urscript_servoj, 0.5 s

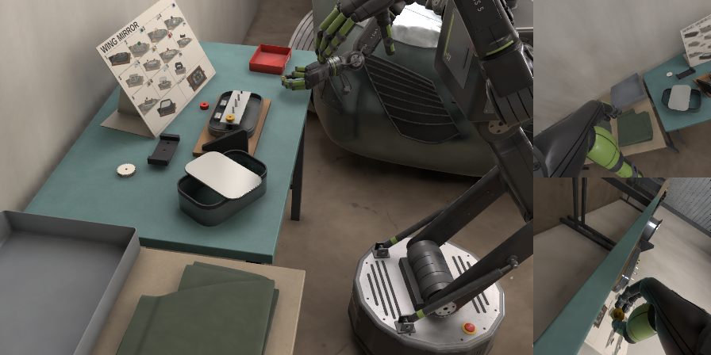R joints 15 78 -63 106 -83 -38 66, 472 -389 863, 90 -40 -17, 40 92 -1, 16, tips 15 31 124, 24 62 125, 6 62 125, -10 43 56, -22 42 51. L joints 126 55 -68 75 84 -110 19, 459 381 1353, 0 0 -100, -100 0 0, 96, tips 15 12 123, 21 -106 124, 4 -106 125, -13 -107 122, -28 -104 102. Torso joints 431. Base. Camera 687 1237 1791, -7 -77 -63, -100 9 1
servoj([0.2603, 1.3535, -1.1059, 1.8552, -1.4423, -0.6606, 1.1547]) # right
rq_move(211) # right
set_thumb([0.015, 0.031, 0.124]) # right
set_index([0.024, 0.062, 0.125]) # right
set_middle([0.006, 0.062, 0.125]) # right
set_ring([-0.010, 0.043, 0.056]) # right
set_little([-0.022, 0.042, 0.051]) # right
servoj([2.1924, 0.9540, -1.1908, 1.3058, 1.4590, -1.9148, 0.3307]) # left
rq_move(0) # left
set_thumb([0.015, 0.012, 0.123]) # left
set_index([0.021, -0.106, 0.124]) # left
set_middle([0.004, -0.106, 0.125]) # left
set_ring([-0.013, -0.107, 0.122]) # left
set_little([-0.028, -0.104, 0.102]) # left
set_torso([0.431])
set_base([0.000, 0.000, 0.0000])

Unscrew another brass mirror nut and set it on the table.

servoj([0.2868, 1.3104, -1.0965, 1.7773, -1.4904, -0.6172, 1.2092]) # right
rq_move(250) # right
set_thumb([0.017, 0.052, 0.117]) # right
set_index([0.022, 0.049, 0.120]) # right
set_middle([0.005, 0.054, 0.121]) # right
set_little([-0.021, 0.042, 0.050]) # right
servoj([2.1929, 0.9548, -1.1904, 1.3071, 1.4596, -1.9155, 0.3312]) # left
set_base([0.000, 0.000, -0.0001])
